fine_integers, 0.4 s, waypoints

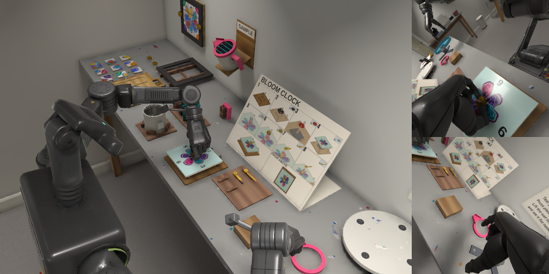R 436 -267 133, 0 0 -100, 91 42 0, 61, tips 15 -5 125, 15 99 125, 6 43 74, -10 41 65, -21 39 59. L 500 262 36, 1 1 -100, 27 96 1, 9, tips 18 -30 106, 18 -63 108, 7 -45 63, -11 -42 56, -22 -42 51. Base. Camera -8 -670 979, 40 67 -63, 86 -51 0
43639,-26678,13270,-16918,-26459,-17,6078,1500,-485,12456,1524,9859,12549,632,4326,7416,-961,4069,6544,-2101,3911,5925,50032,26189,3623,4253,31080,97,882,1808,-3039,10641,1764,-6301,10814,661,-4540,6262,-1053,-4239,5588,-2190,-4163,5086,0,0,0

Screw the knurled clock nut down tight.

43629,-26682,13250,-16910,-26454,-28,6105,1469,-562,12419,1515,9819,12491,633,4327,7426,-965,4066,6483,-2075,3912,5925,49839,26148,3529,9124,30045,32,0,1844,-4420,10005,2065,-4774,9988,663,-4503,6283,-1077,-4265,5557,-2128,-4122,5117,2,19,2
